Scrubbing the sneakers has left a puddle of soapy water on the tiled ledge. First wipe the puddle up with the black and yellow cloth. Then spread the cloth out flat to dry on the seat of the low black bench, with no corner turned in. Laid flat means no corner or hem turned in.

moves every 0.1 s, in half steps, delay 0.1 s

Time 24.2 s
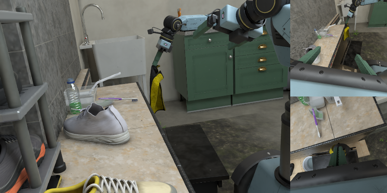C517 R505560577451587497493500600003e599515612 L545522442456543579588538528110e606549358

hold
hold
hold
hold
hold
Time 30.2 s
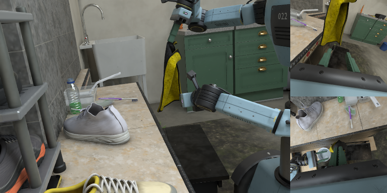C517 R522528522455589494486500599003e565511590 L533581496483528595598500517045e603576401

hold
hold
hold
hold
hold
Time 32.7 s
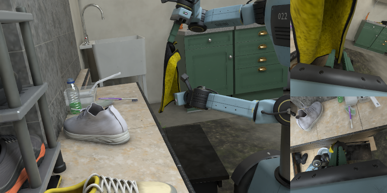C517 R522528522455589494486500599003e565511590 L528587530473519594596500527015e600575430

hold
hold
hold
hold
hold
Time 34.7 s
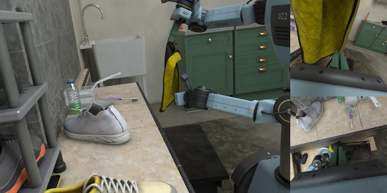C517 R522528522455589494486500599003e565511590 L528587530473519594596500528003e600575430

hold
hold
hold
hold
hold
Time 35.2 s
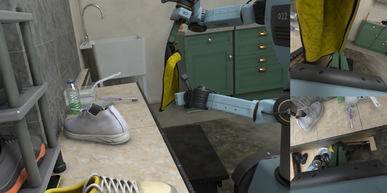C517 R522528522455589494486500599003e565511590 L528587530473519594596500528003e600575430

hold
hold
hold
hold
hold
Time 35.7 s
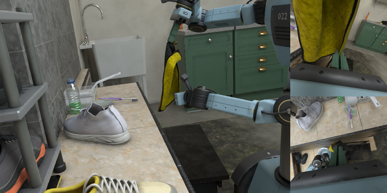C517 R522528522455589494486500599003e565511590 L528587530473519594596500528003e600575430

hold
hold
hold
R498504501496508499500e504494505 L511504500496500499500
R498510501491516499500e507490508 L524508502490500501500
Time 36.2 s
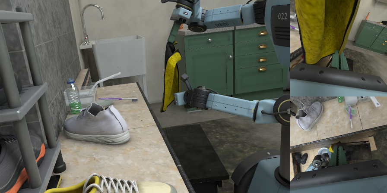C517 R522528522455589494487500599003e565511590 L528587530473520594596501528003e600575430

R497518503488522496500e506498506 L538512506484498501500
R495524504483528495500e506510504 L547516507480498503500
R493526505481532494500e509512507 L551516506478498503500
R491526505481534494500 L550514504478498503500
R488528508482534496500 L546512503478498503500
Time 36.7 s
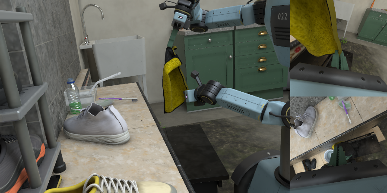C517 R521534523457590492511514598003e567512592 L539590531471534589596508528003e605579427

R487534511483534495500 L542516500475498502500
R484532514482534496500 L539508497475498502500
R480534515481532494500 L535506492476496504500
R472542523481532494500 L531504485474496505500
R462552532480532492500 L528498477472498504500
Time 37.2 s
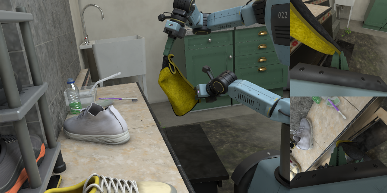C517 R517543526459591490542528587003e570516594 L550592530467551579594517529003e613581429

R456566543480530492500 L517492464467498503500
R453574553480528492500 L505490454463496504500e459494478
R460578563482526490500 L487486445464496506500e434484470
R473580569481524488500 L472486438462496507500e429472472
R493576570483522489500 L457486439463496504500e420456471
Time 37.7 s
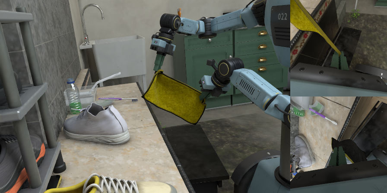C517 R506562540465592484565536566003e577523599 L550590518461571559592530525003e607580425

R510576571485518488500 L445490439461496505500e408442468
R526572563485514486500 L436494444461496505500e409432475
R541568556487510486500 L432500452461496505500e414426485
R554562547488508485500 L432504464463496504500e422422500
R561558536490506484500 L436508474465496504500e432422513
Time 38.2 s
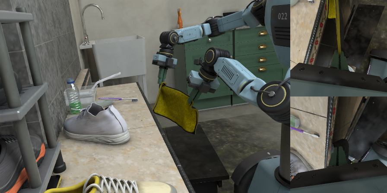C517 R512581556473593476578535551003e589523607 L534589504456585529590542516003e584564419

R553544524494504487500 L447506482470498504500e449432518
R539530516495502491500 L463506490478498503500e466448518
R522516507 L479504495e482472510
R508506504 L493500498496500501500
hold
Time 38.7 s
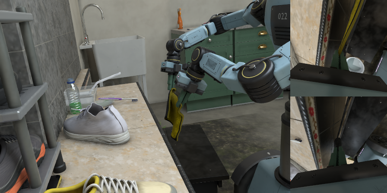C517 R523590561480594471582532547003e597520611 L524590500453588511588546509003e572549423

hold
hold
hold
hold
hold
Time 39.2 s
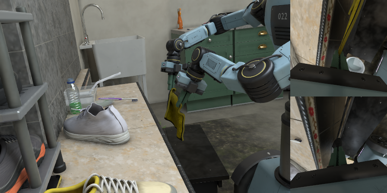C517 R523590561480594471582532547003e597520611 L524590500453587511588547509003e572549423

R500508500e500510500 L500508500e500508500
R500522500e500524500 L500522500e500522500
R501538502e500538500 L500538500e502538499
R501550502e497544499 L500548500e502544499
R500552500e497544499 L500550500e501546497
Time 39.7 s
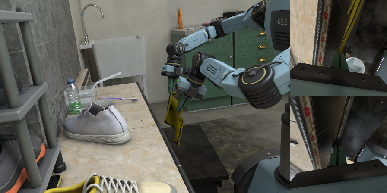C517 R523596561481594471582531547003e597524611 L524596500453587511588547509003e572553423

R498548501500500500500e497546499 L499550498e501546497
R501544502e500544500 L499544498e501544497
R501540502e500542500 L500540500e499540498
R500540500e500540500 L500538500e500540500
R500534500e500538500 L500534500e499540498
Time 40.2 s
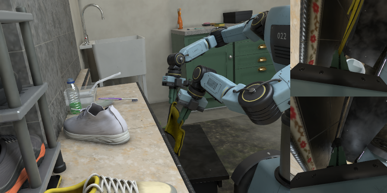C517 R522609561481594471582532547003e597536610 L524609500453587511588547508003e573565423

R500522500e501530502 L499522498e497532499
hold
L500500500500500500500
hold
hold
